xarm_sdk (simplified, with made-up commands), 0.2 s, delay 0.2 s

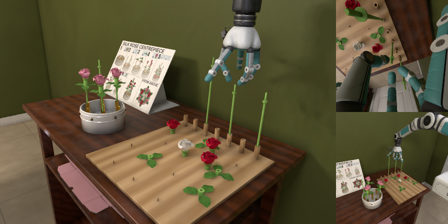R 776 -68 239, 0 0 -100, 21 -98 0, 28, tips 0 -22 146, 113 -37 129, 13 17 147, -13 18 147, -113 -37 129. Base. Camera 135 -471 418, 63 69 -37, 75 -66 3
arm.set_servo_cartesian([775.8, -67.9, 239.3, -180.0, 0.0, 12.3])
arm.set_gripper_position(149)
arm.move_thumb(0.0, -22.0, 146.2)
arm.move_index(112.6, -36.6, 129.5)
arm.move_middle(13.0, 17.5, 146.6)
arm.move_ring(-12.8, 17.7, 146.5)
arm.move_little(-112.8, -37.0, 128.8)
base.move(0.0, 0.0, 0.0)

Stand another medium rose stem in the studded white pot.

arm.set_servo_cartesian([775.5, -67.9, 207.2, -179.9, -0.1, 12.3])
arm.set_gripper_position(73)
arm.move_thumb(0.0, -15.4, 146.2)
arm.move_index(112.3, -36.5, 129.4)
arm.move_middle(8.3, 11.1, 146.7)
arm.move_ring(-8.1, 11.3, 146.6)
arm.move_little(-112.4, -36.7, 129.1)
